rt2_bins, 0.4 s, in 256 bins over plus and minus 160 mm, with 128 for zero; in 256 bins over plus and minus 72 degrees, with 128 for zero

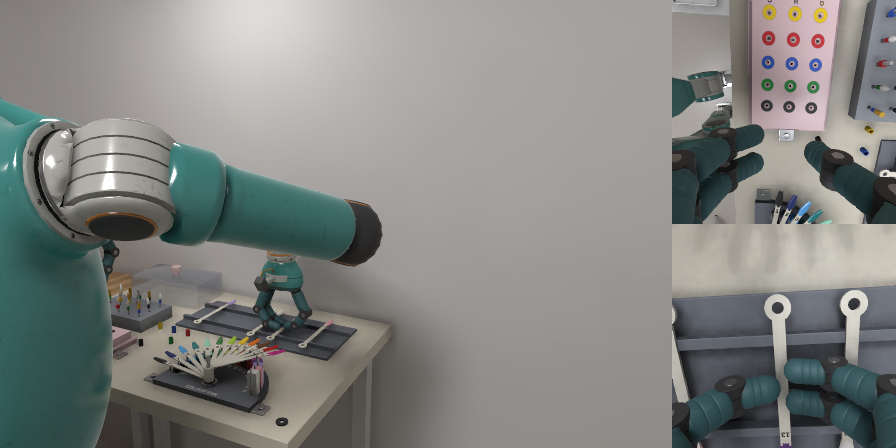R 500 -224 14, -2 -1 -100, 17 99 -2, 2, tips 0 -11 130, 12 8 131, -12 8 131. L 331 79 143, 0 1 -100, 99 -16 0, 29, tips 0 24 146, 12 -22 147, -12 -22 147. Base. Camera -436 -586 474, 94 25 -23, 26 -96 1

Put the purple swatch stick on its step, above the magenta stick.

0 125 128 151 128 127 119 255 128 129 128 128 127 128 128 127 128 128 128 128 128 128 128 196 128 128 128 128 128 128 128 128 128 128 128 128
